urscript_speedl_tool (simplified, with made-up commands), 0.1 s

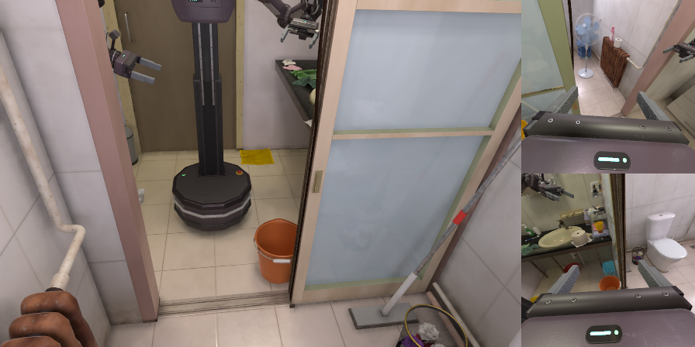R -358 386 1168, 94 34 7, 5 7 -100, 110. L 159 315 1418, -36 40 -85, -93 -8 35, 110. Camera 1556, 2 56 83, 100 -4 0

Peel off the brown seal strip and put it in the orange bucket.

right: speedl(in_tool([0.001, 0.001, 0.001, 0.00, 0.00, 0.00]), a=5)
right: rq_move(0)
left: speedl(in_tool([0.001, -0.002, -0.002, 0.00, 0.00, 0.00]), a=5)
left: rq_move(0)
